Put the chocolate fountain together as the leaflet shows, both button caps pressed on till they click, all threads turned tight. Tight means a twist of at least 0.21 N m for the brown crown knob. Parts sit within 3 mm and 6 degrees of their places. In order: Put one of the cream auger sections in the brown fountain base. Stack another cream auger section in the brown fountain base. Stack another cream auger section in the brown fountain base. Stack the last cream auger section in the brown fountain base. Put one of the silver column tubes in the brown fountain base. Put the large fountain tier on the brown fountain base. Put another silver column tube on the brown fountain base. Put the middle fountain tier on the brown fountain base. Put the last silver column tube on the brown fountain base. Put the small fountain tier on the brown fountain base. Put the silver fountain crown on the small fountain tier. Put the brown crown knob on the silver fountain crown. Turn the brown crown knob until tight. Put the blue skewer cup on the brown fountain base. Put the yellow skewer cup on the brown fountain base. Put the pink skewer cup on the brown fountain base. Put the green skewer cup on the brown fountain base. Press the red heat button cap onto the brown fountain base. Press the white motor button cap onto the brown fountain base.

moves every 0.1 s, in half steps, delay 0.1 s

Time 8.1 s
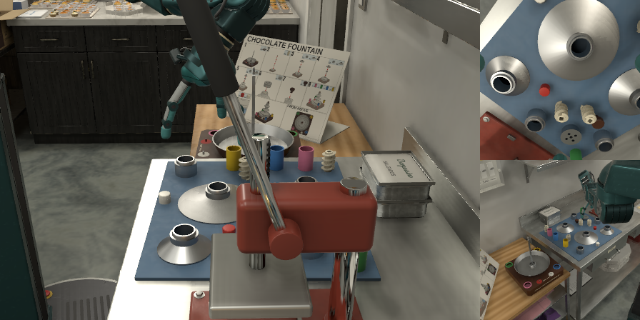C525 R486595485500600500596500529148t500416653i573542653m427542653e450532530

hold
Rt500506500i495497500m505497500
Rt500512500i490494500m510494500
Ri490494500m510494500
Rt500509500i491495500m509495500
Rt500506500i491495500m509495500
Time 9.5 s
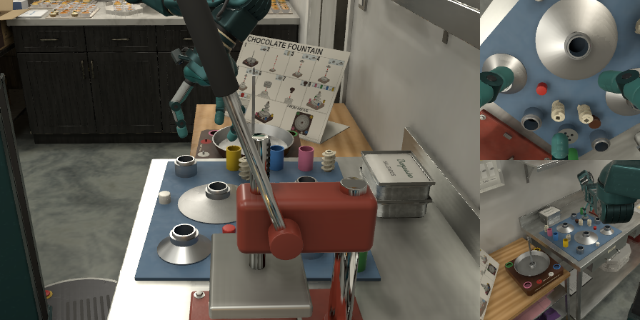C525 R487595486501600499595500532084t500444653i541524653m459524653e451533531

R532508533497482497500t500508500i489494500m511494500
R537512543495476496500t500511500i489494500m511494500
R541512551495472496500t500512500i495497500m505497500
R540516561495470496500t500512500i496498500m504498500
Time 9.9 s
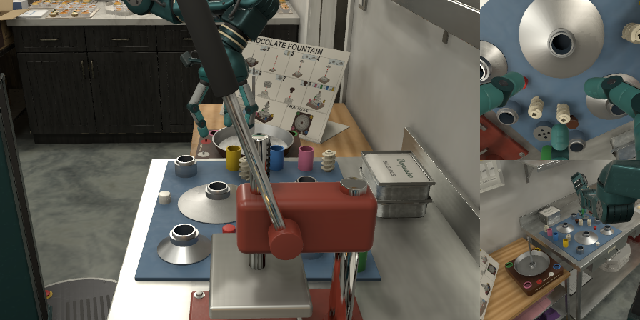C525 R494597493503600497589499545058t500456653i529517653m471517653e452539537

R542514568494468495500t500509499i498499499m502499499
R537514577494466495500t500507498i489494496m511494496
R532512585492462493500t500502500i499499500m501499500
R525510590492462493500t500502500i498499500m502499500
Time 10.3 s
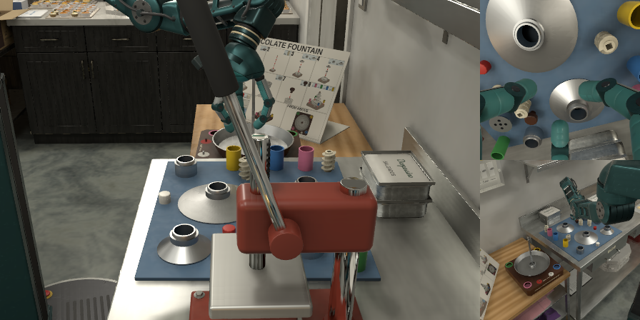C525 R502600508507600494576498565041t500467652i523513651m477513651e452551548

R517508594491460495500t500510498i491495497m509495497
R509506597491460495500t500503501i503502501m497502501
R499504599491460495500t500500501m496502501
R488502597491460495500
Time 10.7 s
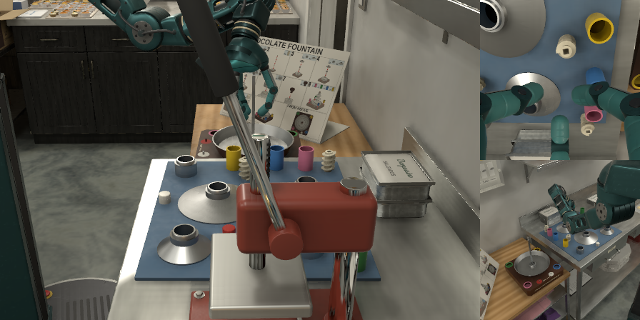C525 R506601528514599491554501584034t500472652i521512651m479512651e448564562

R477498594491462495500
R468496589491464495500
R464494582491464498500
R457492574491466498500
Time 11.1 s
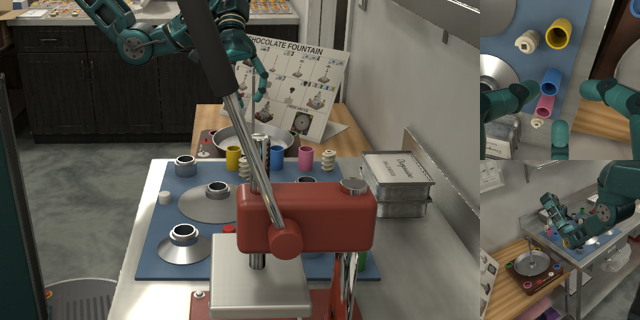C525 R500601549521597488526506596044t500470653i526515653m474515652e435579577

R454490566493470496500
R453490557493474496500
R454490550493476496500
R455490540494478498500
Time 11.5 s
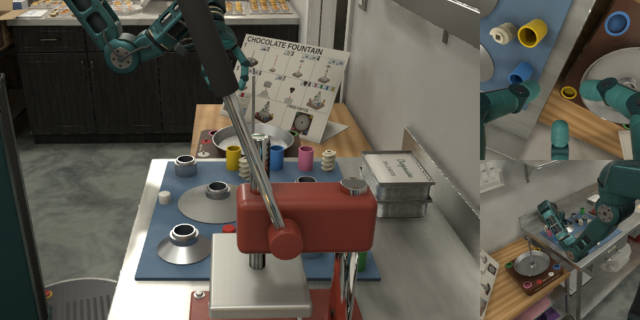C525 R491599560526596487508511599044t500470653i526515653m474515652e427584582

R459490533496480499500
R465490525496484499500
R473492519496488499500
R481496513497492500500
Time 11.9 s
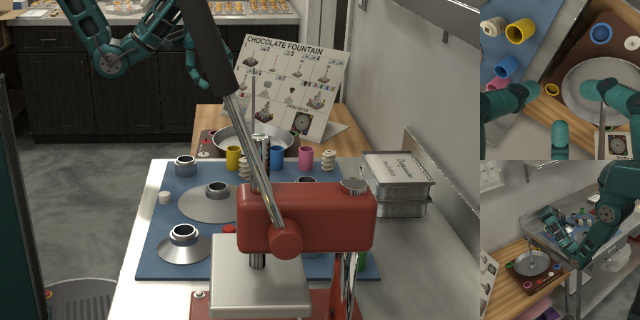C525 R483596567529595487496515599044t500470653i526515653m474515652e418588585

R488498508
R495500503500498500500
hold
hold
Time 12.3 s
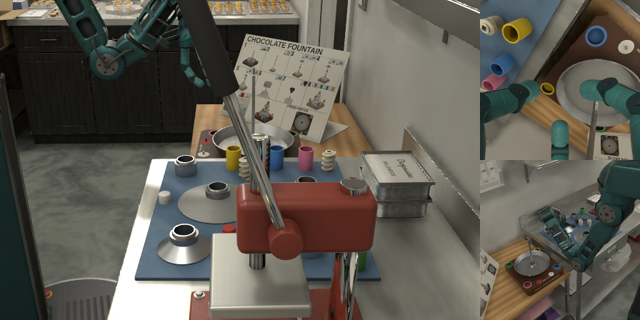C525 R481596568530595487493516598044t500470653i526515653m474515652e415589586

hold
B498500503
B490500513
B478499530
R494496500 B466499547
